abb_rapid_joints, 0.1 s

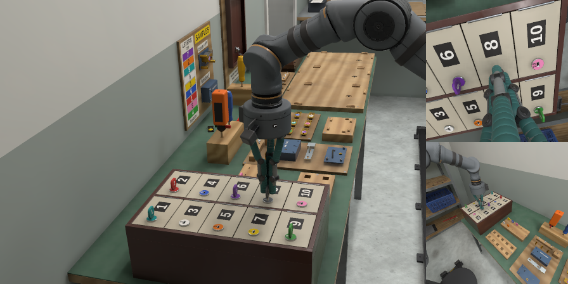R joints -69 76 45 74 -20 72 33, 561 96 167, 0 0 -100, -86 -51 0, 5. Torso joints 791. Base. Camera 315 1107 755, 31 -85 -41, -95 -32 -6
MoveAbsJ [-69.4,76.0,44.7,74.0,-19.7,72.1,32.5], vmax, fine, tool0;
g_MoveTo 5.4;
Set_torso [790.9];
Set_base [0.0,0.0,0.0];

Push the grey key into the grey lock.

MoveAbsJ [-69.7,76.4,45.3,74.2,-19.3,71.0,32.9], vmax, fine, tool0;
g_MoveTo 0.0;
